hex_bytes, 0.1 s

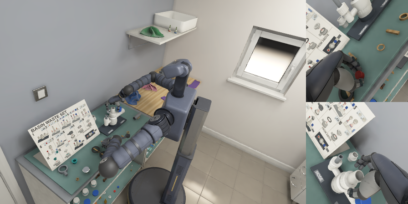R -183 948 1186, -1 100 -1, -100 -1 8, 60, tips 14 9 124, 24 84 125, 6 84 125, -10 41 62, -22 39 56. L -156 1102 921, 0 100 0, 62 0 -79, 18, tips 15 -29 125, 24 -63 126, 7 -62 126, -10 -40 66, -21 -39 59. Base. Camera 1131, 8 57 82, 99 -14 0

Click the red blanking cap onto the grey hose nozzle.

7D97E374C7FE8047C9638800800800800800800800800800800800800800800800800800800800800800F9180C7977E17F682D7F77F482D7ED8008017D97FD8007E6800800800
